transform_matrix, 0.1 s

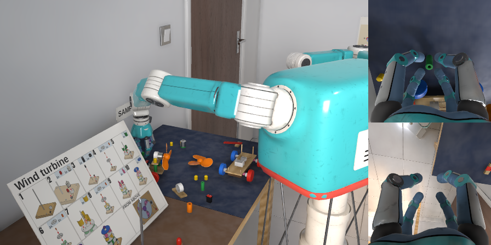R 340 -169 159, 0 1 -100, 100 -4 0, 37, tips 0 -25 123, 25 0 123, 0 25 124, -25 0 123. L 601 348 29, 1 0 -100, 3 -100 0, 28, tips 0 20 123, 21 0 123, 0 -21 123, -21 0 123. Base. Camera -645 873 689, 81 -46 -37, -50 -87 -1
right matrix: 0.040 0.999 -0.003 0.340 0.999 -0.040 0.006 -0.169 0.006 -0.004 -1.000 0.159; gripper: 0.037; thumb: 0.000 -0.025 0.123; index: 0.025 0.000 0.123; middle: 0.000 0.025 0.124; ring: -0.025 0.000 0.123
left matrix: 1.000 0.029 0.006 0.601 0.029 -1.000 -0.002 0.348 0.006 0.002 -1.000 0.029; gripper: 0.028; thumb: 0.000 0.020 0.123; index: 0.021 0.000 0.123; middle: 0.000 -0.021 0.123; ring: -0.021 0.000 0.123
base: 0.000 0.000 0.000

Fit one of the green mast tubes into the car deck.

right matrix: 0.040 0.999 -0.004 0.340 0.999 -0.040 0.006 -0.169 0.006 -0.004 -1.000 0.159
left matrix: 1.000 0.029 0.007 0.601 0.029 -1.000 -0.001 0.349 0.007 0.001 -1.000 0.025; gripper: 0.019; thumb: 0.000 0.015 0.123; index: 0.015 0.000 0.123; middle: 0.000 -0.016 0.123; ring: -0.015 0.000 0.123
